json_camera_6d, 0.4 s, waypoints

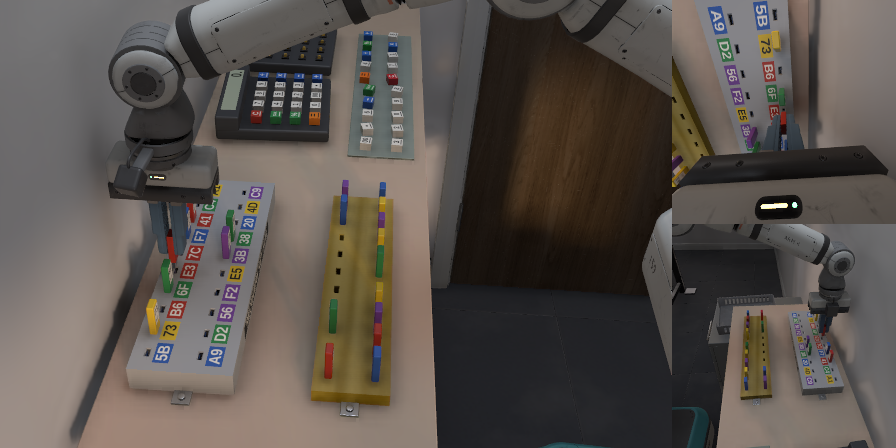R -189 20 928, -3 79 61, -100 -6 3, 7. Camera 636, 3 -79 -62
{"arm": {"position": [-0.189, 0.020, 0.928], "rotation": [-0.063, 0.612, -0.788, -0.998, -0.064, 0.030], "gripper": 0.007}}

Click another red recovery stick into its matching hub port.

{"arm": {"position": [-0.189, 0.035, 0.940], "rotation": [-0.062, 0.612, -0.788, -0.998, -0.063, 0.030], "gripper": 0.000}}
